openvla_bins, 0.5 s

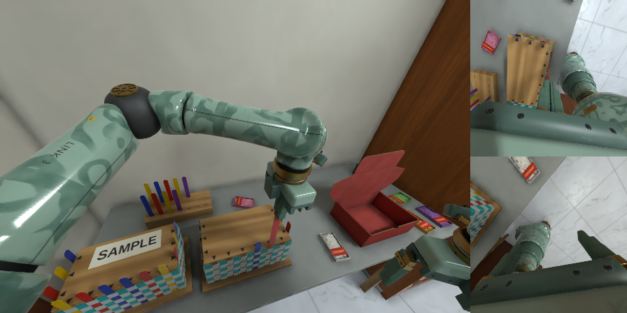R 357 250 295, 0 84 55, 95 16 -25, 110. L 109 137 380, 0 83 55, 26 53 -81, 0. Base. Camera 1409, 0 -84 -55

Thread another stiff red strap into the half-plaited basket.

128 128 128 128 128 128 255 128 135 134 128 128 128 0 128 128 128
